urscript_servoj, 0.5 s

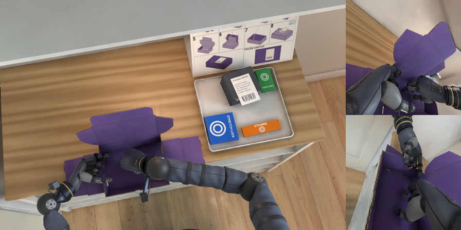R joints 51 8 -68 88 37 -65 9, 523 111 818, 13 -7 -99, 52 86 1, 18, tips 15 24 124, 15 71 126, 6 43 74, -10 40 66, -21 39 60. L joints 10 22 9 92 85 -73 28, 527 200 882, -10 -97 -20, -97 5 25, 55, tips 15 1 125, 16 -94 125, 6 -43 74, -10 -40 66, -21 -39 59. Torso joints 664. Base. Camera 253 39 2115, 31 -9 -95, -25 -97 1
servoj([0.8981, 0.1357, -1.1908, 1.5331, 0.6380, -1.1407, 0.1532]) # right
rq_move(208) # right
set_thumb([0.015, 0.024, 0.124]) # right
set_index([0.015, 0.071, 0.126]) # right
set_middle([0.006, 0.043, 0.074]) # right
set_ring([-0.010, 0.040, 0.066]) # right
set_little([-0.021, 0.039, 0.060]) # right
servoj([0.1832, 0.3877, 0.1498, 1.6030, 1.4914, -1.2775, 0.4917]) # left
rq_move(108) # left
set_thumb([0.015, 0.001, 0.125]) # left
set_index([0.016, -0.094, 0.125]) # left
set_middle([0.006, -0.043, 0.074]) # left
set_ring([-0.010, -0.040, 0.066]) # left
set_little([-0.021, -0.039, 0.059]) # left
set_torso([0.664])
set_base([0.000, 0.000, 0.0000])

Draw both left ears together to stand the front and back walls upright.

servoj([0.8839, 0.1323, -1.1995, 1.5067, 0.6346, -1.1198, 0.1493]) # right
rq_move(201) # right
set_thumb([0.020, 0.024, 0.125]) # right
set_index([0.014, 0.076, 0.126]) # right
set_ring([-0.010, 0.040, 0.065]) # right
servoj([0.1370, 0.3509, 0.1864, 1.5870, 1.5391, -1.2458, 0.3215]) # left
set_index([0.014, -0.095, 0.125]) # left
set_torso([0.663])
set_base([0.000, 0.000, 0.0001])
